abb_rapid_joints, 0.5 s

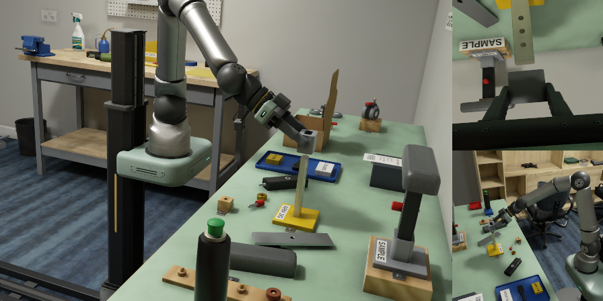R joints 72 17 32 112 78 29 -108, 547 -311 218, 86 0 -52, 0 100 1, 53. Torso joints 427. Base. Camera 705 -1361 520, -30 90 -32, 94 34 7
MoveAbsJ [72.2,16.6,32.2,111.9,77.7,29.4,-107.5], vmax, fine, tool0;
g_MoveTo 52.9;
Set_torso [426.8];
Set_base [0.0,0.0,0.0];

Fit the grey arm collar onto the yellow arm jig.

MoveAbsJ [72.6,18.6,32.8,113.5,82.2,28.2,-113.9], vmax, fine, tool0;
g_MoveTo 39.0;
